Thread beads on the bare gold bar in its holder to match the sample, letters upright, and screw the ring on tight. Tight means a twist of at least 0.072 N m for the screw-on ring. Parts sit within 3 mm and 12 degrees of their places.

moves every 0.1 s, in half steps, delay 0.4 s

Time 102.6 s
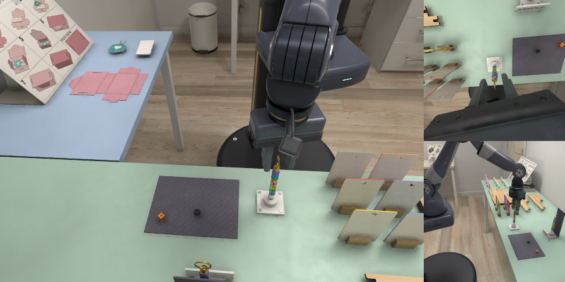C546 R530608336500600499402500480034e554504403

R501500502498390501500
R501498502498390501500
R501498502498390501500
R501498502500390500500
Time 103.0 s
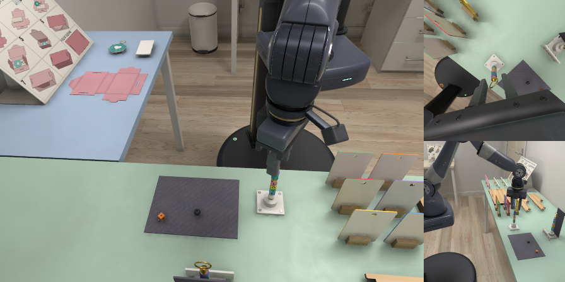C546 R530608336501600499448500414034e554504403

R501500502500392500500
R500500500498390501500
R499500502498390501500
R499498502500390500500
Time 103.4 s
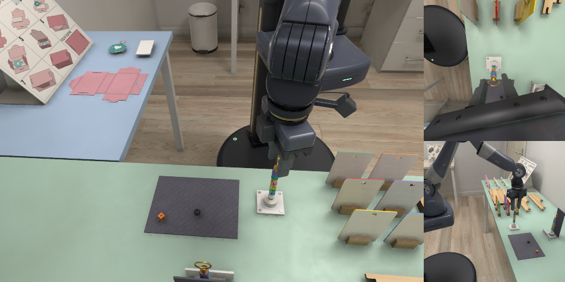C546 R530608336500600499539499408034e554504403

R501498502500390500500
R501498502500390500500
R501498502498390501500
R501498502498388501500
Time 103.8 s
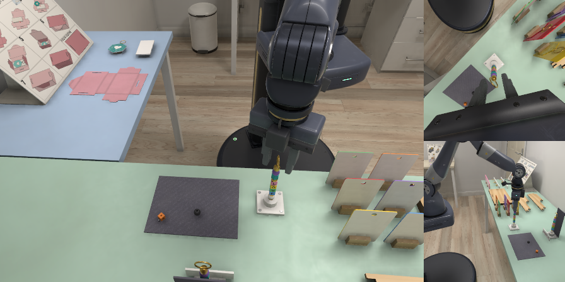C546 R530608336500600499594499466034e554504403

R501500502500388500500
R501500502500392500500
R501498502498392501500
R501498502498390501500
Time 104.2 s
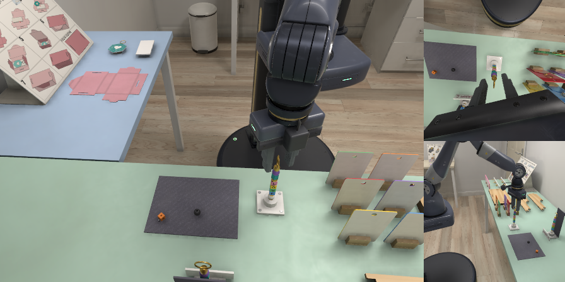C546 R530608337500600499588500547034e554504403

R499498502500390500500
R499500502500390500500
R501500502498390501500
R501500502498388499500
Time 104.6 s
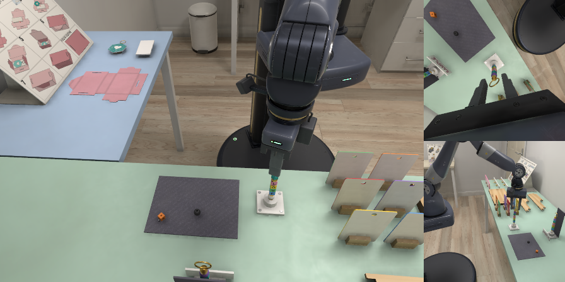C546 R530608337500600499526501597034e554504403

R500498500498388501500
R500498500500416500500
R501498502500460500500
hold
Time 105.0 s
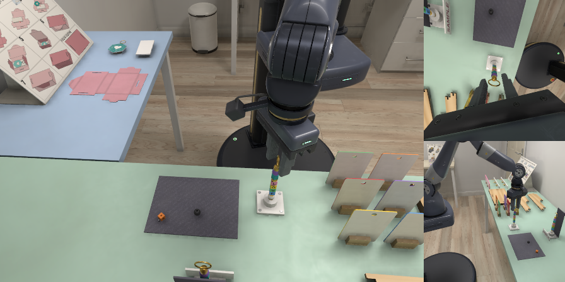C546 R530608337501600499445501584034e554504403

hold
R500498500500500500466
hold
hold
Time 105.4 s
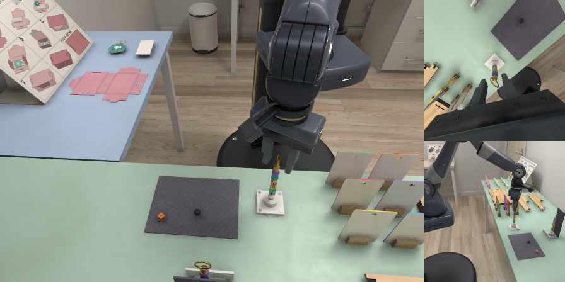C546 R530608337501600499418501557034e554504403

hold
hold
hold
hold
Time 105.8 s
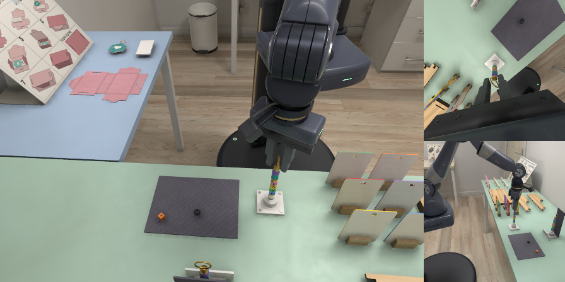C546 R530608337501600499418501557010e554504403

R501500502
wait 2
R501500502500544500508
R501500502500586500500
R501500502500602500500
R501500502501602498500
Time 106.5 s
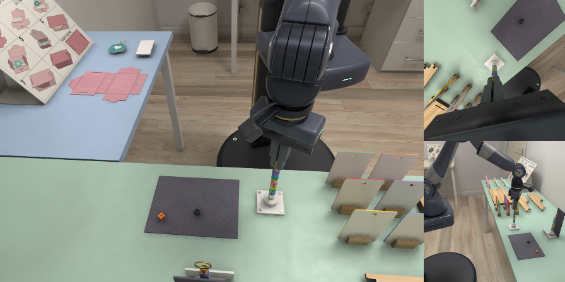C546 R530608337500600499418501557002e554504403

R501500502501602498500
R500500500500602500500
R500500500500604500500
R501500502502604499500
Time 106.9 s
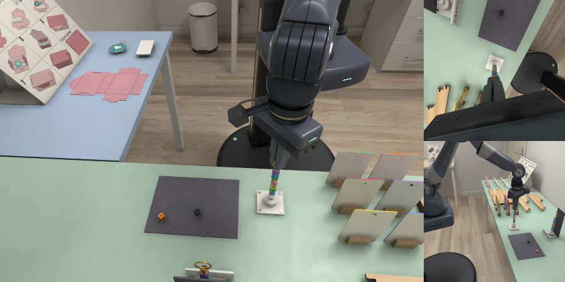C546 R530608337500600499465501594002e554504403

R501500502502604499500
R501500502502602499500
R501500502502604499500
R501500502502602499500
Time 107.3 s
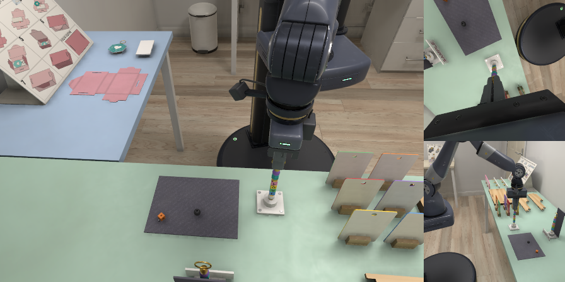C546 R530608337501600499541501591002e554504403

R501500502502602499500
R501500502502602499500
R501500502502602499500
R501500502502604499500
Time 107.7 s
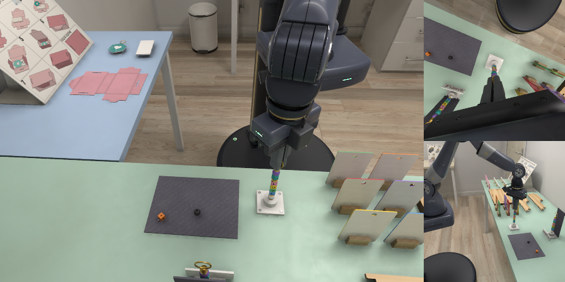C546 R530608337501600499589500545002e554504403

R501500502500604500500
R501500502499604498500
R501500502499602498500
R500500500502604499500
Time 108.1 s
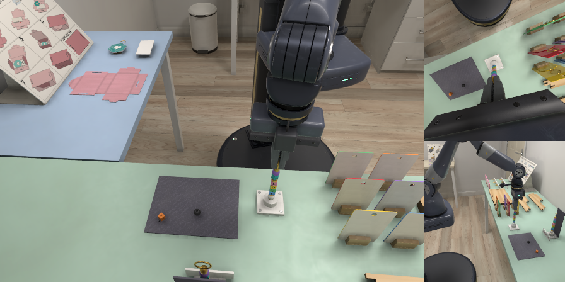C546 R530608337500600499592499461002e554504403

R500500500502602499500
R501500502500604500500
R501500502500604500500
R501500502500602500500
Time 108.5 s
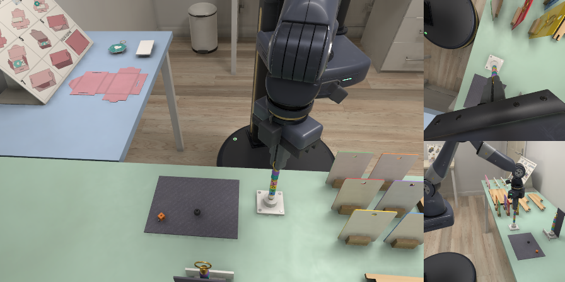C546 R530608337501600499547499412002e554504403

R501500502500604500500
R501500502500604500500
R501500502502602499500
R501500502502602499500
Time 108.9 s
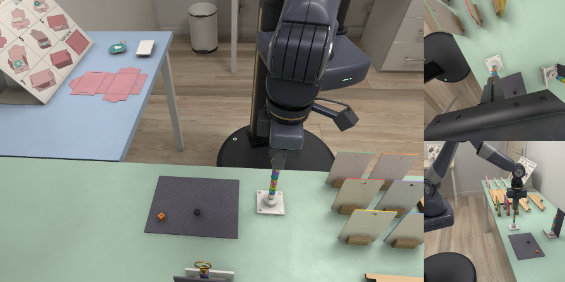C546 R530608337500600499463499407002e554504403

R501500502502604499500
R501500502502596499500
R501500502500560500500
R501500502500522500500
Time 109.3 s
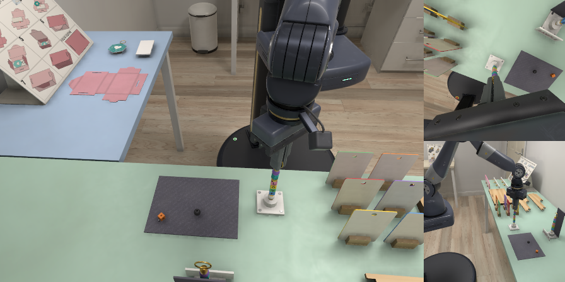C546 R530608337500600499413500451002e554504403

hold
hold
R501500502499500498532
hold
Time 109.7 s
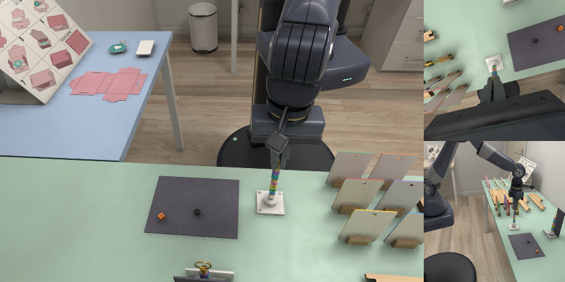C546 R530608337500600499401500514002e554504403

hold
hold
hold
hold
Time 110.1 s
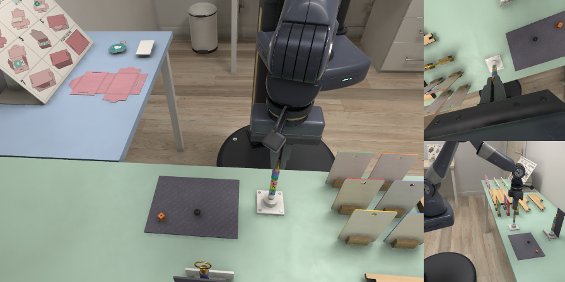C546 R530608337501600499401501515013e554504403

R500498500500476500500
R500498500500432500500
R501498502498400501500
R501498502498390501500
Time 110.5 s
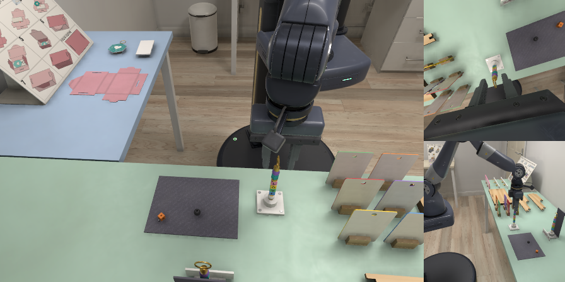C546 R530608337501600499401501515034e554504403

R499498502498388501500
R498500501500390500500
R501500502500390500500
R501498502498388501500
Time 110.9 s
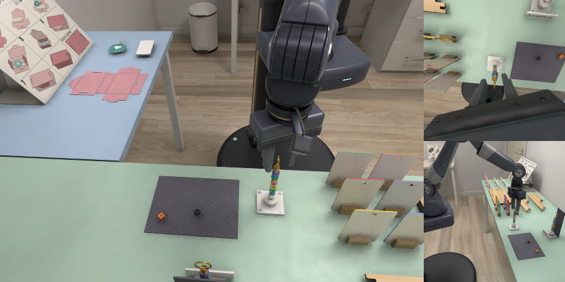C546 R530608337501600499407500462034e554504403

R501498502498390501500
R500498500500390500500
R500500500500390500500
R501500502498392499500
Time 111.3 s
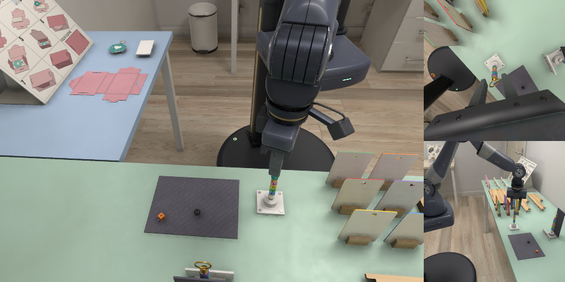C546 R530608337500600499476499403034e554504403

R501500502498390499500
R499498502500388500500
R501498502501390502500
R501498502498390501500
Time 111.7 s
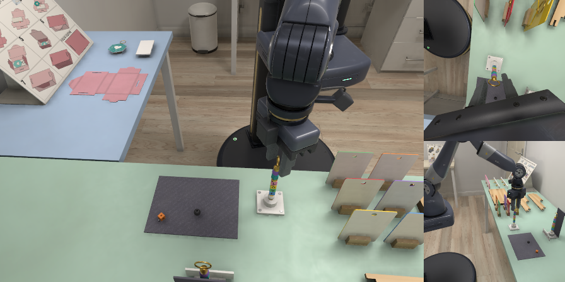C546 R530608337500600499546499411034e554504403

R501498502498390501500
R498498501498390501500
R500500500500390500500
R501500502500390500500
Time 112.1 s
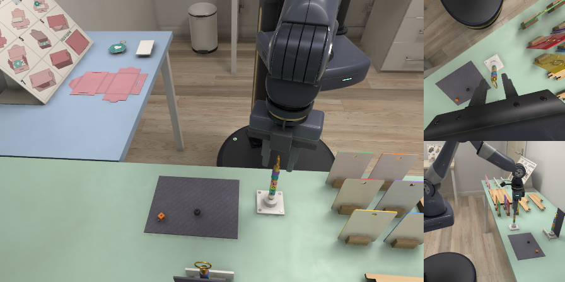C546 R530608337501600499599499485034e554504403

R501498502498390501500
R501498502498390501500
R501500502498390501500
R500500500500390500500
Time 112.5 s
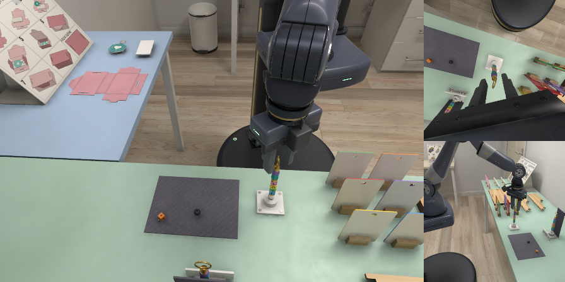C546 R530608337501600499584500554034e554504403

R500498500500390500500
R501498502498388501500
R501498502498388501500
R499498502498390501500
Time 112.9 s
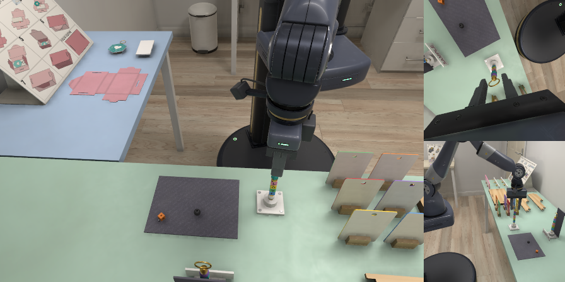C546 R530608337501600499507501600034e554504403

R499500502500414500500
R501500502500460500500
hold
hold
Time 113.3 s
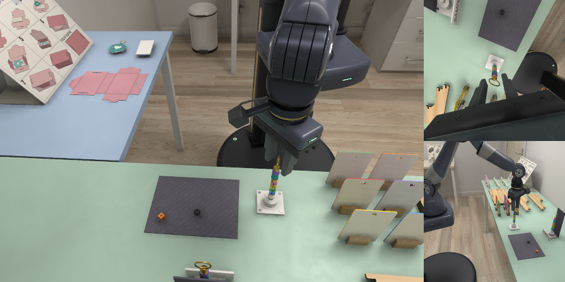C546 R530608337500600499430501572034e554504403

R500498500500500500466
hold
hold
hold
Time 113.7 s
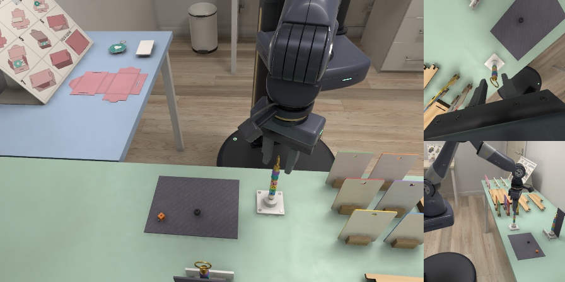C546 R530608337500600499419501558034e554504403

hold
hold
hold
hold
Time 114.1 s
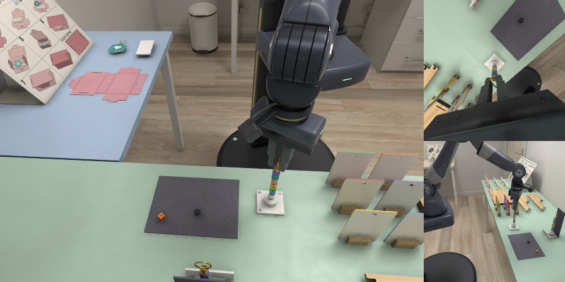C546 R530608337500600499419501558003e554504403

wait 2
R501498502499546498508
R501498502499592498500
R501500502500610500500
R501500502500610500500
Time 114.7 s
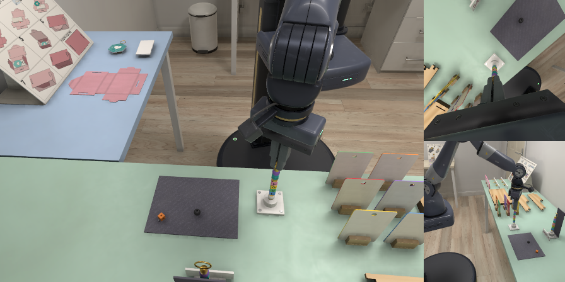C546 R530608337500600499419501558002e554504403

R501500502502610499500
R501498502502610499500
R501498502502610499500
R501500502500610500500
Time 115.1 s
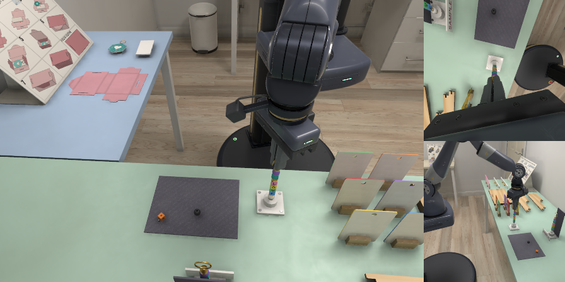C546 R530608337500600499481501598002e554504403

R501500502500610500500
R501498502502612499500
R501500502501610498500
R501500502502608499500
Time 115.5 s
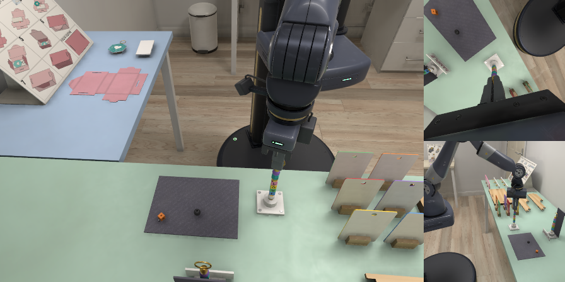C546 R530608337500600499559501581002e554504403

R501500502502610499500
R501498502502612499500
R501498502499612498500
R500500500499612498500
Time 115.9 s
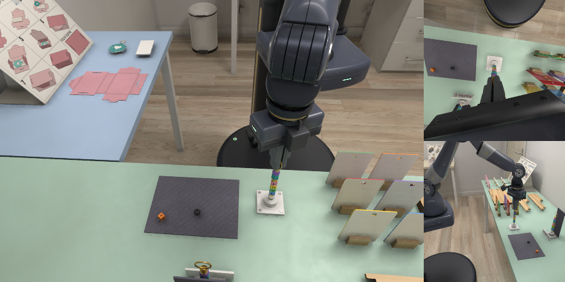C546 R530608337500600499599500511002e554504403

R500500500500612500500
R501498502502610499500
R501500502500610500500
R501500502500610500500
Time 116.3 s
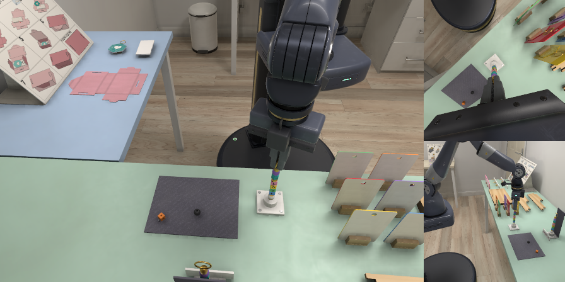C546 R530608337500600499582499442002e554504403

R501500502500610500500
R501500502500608500500
R501500502502610499500
R500500500502610499500
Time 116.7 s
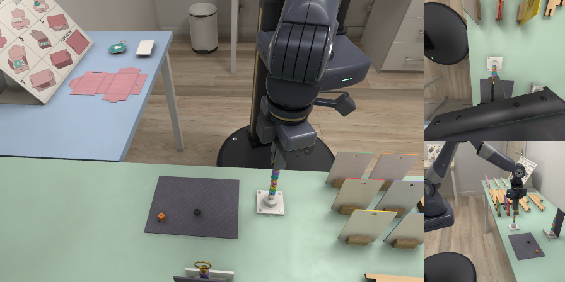C546 R530608337500600499512499401002e554504403

R501500502502610499500
R501498502500610500500
R499498502500610500500
R501498502502602499500
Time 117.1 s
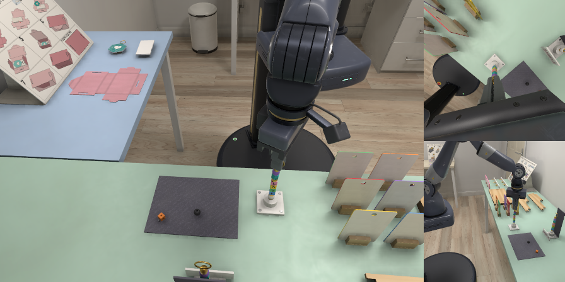C546 R530608337500600499435500424002e554504403

R501498502502562499500
R501498502500522500500
hold
hold
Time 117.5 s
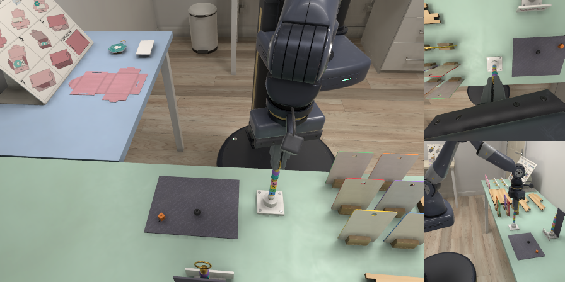C546 R530608337500600499400500505002e554504403

R501498502499500498532
hold
hold
hold
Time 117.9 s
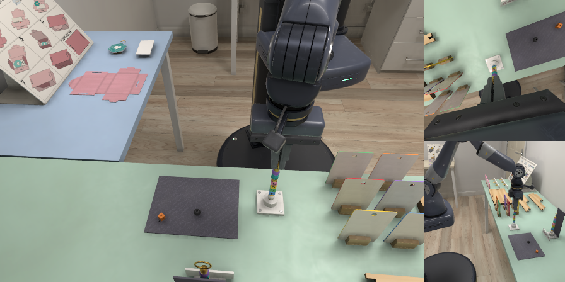C546 R530608337500600499401500514002e554504403

hold
hold
R500500500500492500500
R500500500500454500500
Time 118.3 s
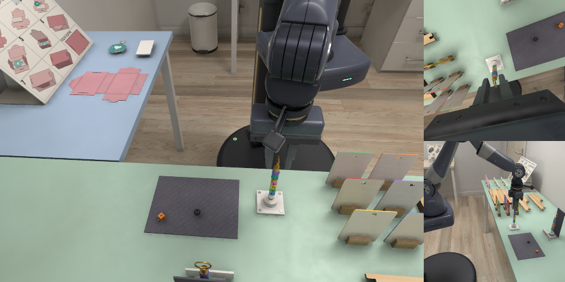C546 R530608337501600499401501515027e554504403

R501500502500414500500
R501498502498394501500
R501498502498388501500
R501498502498388501500
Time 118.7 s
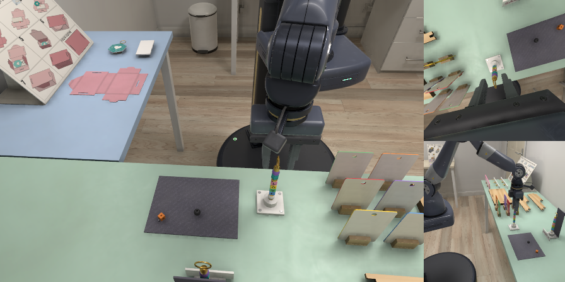C546 R530608337501600499400501500034e554504403

R501500502498390501500
R498500501498392501500
R498498501500392500500
R501498502500390500500
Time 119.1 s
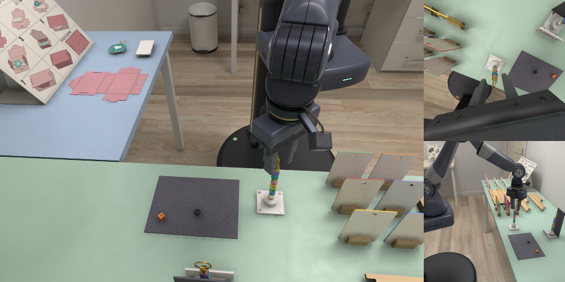C546 R530608337501600499432500427034e554504403

R501500502498390501500
R501500502498390501500
R501498502500390500500
R501498502500388500500
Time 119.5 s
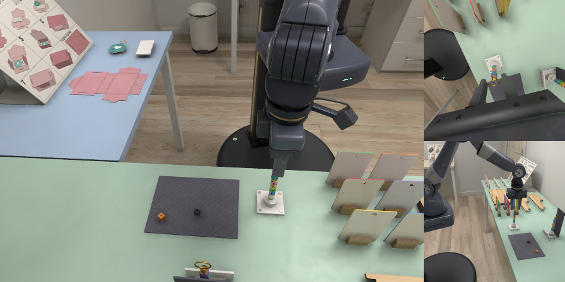C546 R530608337501600499507499400034e554504403

R500498500498388501500
R501498502498390501500
R501498502500390500500
R501500502500390500500
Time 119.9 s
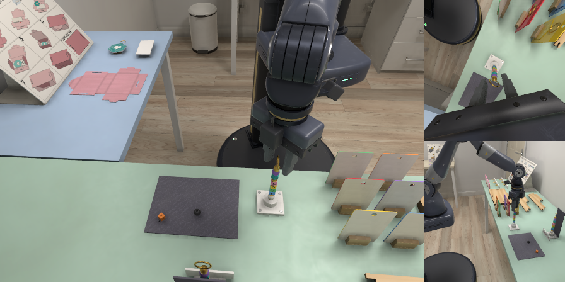C546 R530608337501600499579499438034e554504403

R498500501498390501500
R499500502498390501500
R501498502500390500500
R501498502500390500500
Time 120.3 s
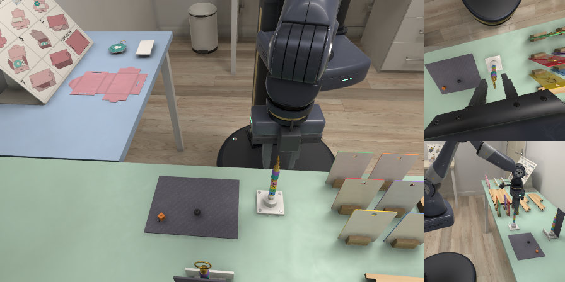C546 R530608337501600499599499516034e554504403

R500498500498392501500
R500500500498390501500
R501500502498390501500
R501498502498390501500
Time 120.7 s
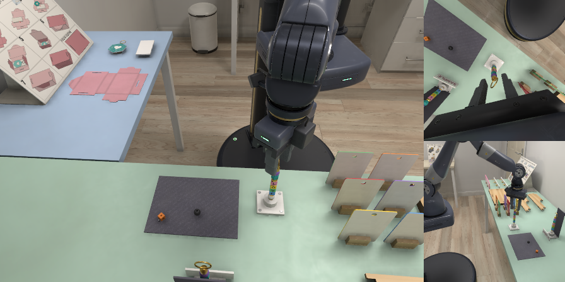C546 R530608337501600499555500584034e554504403

R501498502500390500500
R501498502500390500500
R500500500498398501500
R498498501498436501500
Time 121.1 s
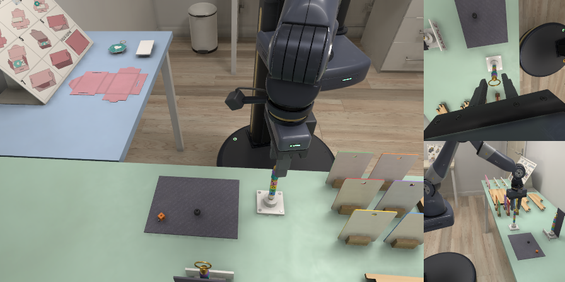C546 R530608337501600499475501597034e554504403

R499498502500476500500
hold
R501500502500502500466
hold
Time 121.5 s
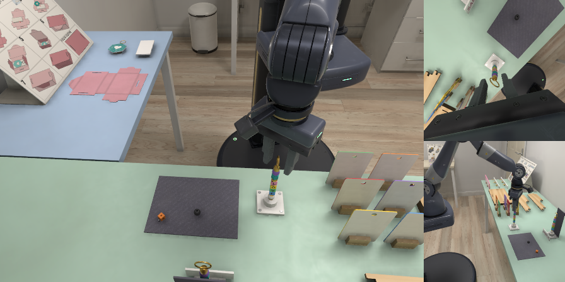C546 R530608337500600499419501559034e554504403

hold
hold
hold
hold
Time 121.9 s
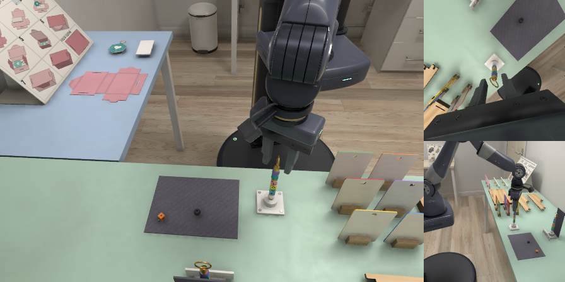C546 R530608337500600499419501558024e554504403

hold
hold
hold
hold
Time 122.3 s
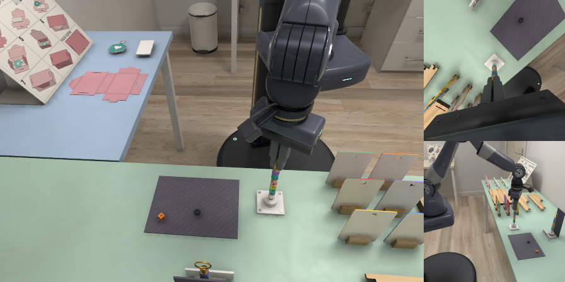C546 R530608337500600499419501558002e554504403

R500498500500542500508
R500498500500584500500
R501498502500602500500
R501498502500602500500
R501498502500602500500
R501498502500602500500
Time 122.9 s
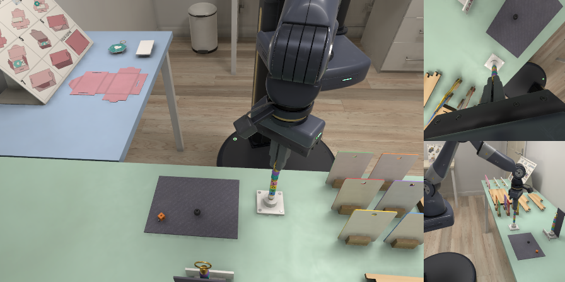C546 R530608337500600499441501580002e554504403

R501498502500602500500
R501498502502604499500
R501498502501604498500
R501498502502602499500
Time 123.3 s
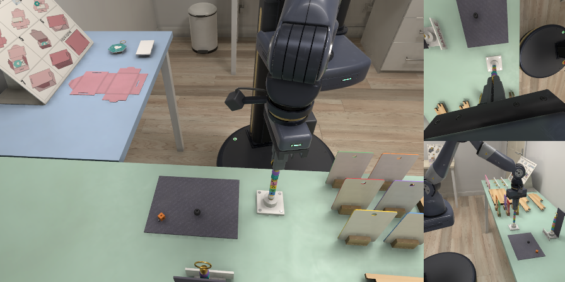C546 R530608337500600499513501599002e554504403

R501498502502604499500
R501498502502602499500
R501498502500602500500
R501498502500602500500
